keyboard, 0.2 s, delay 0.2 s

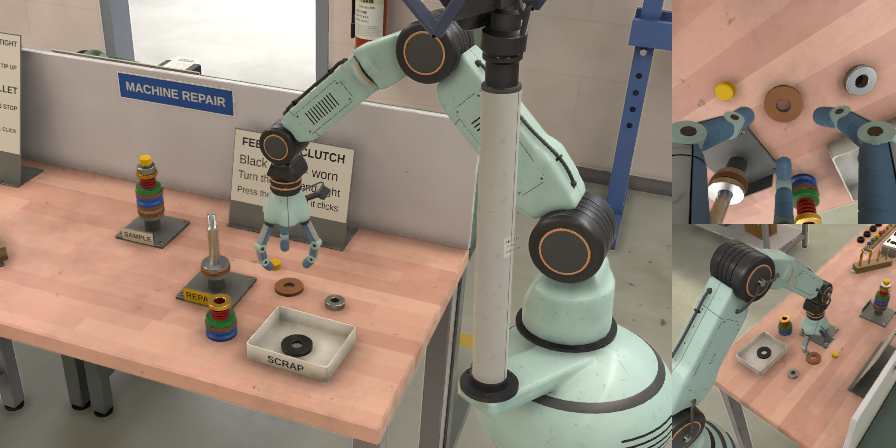R -89 921 1450, -1 100 0, 14 0 -99, 67, tips 0 -42 147, 36 20 146, -36 20 146. Base. Camera 1000, 0 50 86, 100 -1 0

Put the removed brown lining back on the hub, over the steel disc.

> f9
